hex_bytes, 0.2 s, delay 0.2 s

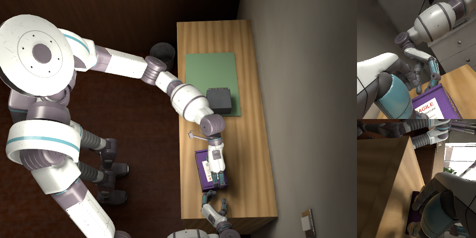R 132 1555 306, 37 58 72, -89 1 45, 29, tips 21 33 153, 30 83 155, 6 83 154. L 119 1493 392, 7 94 -33, -19 34 92, 65, tips 22 -12 153, 30 -97 155, 6 -97 155. Base. Camera 2393, -3 91 42, 100 3 0

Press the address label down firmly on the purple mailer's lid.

800800800800800800C098008008008008008008008008008047DC80B8157FE8018DA8037D7804800800800800800800800800800
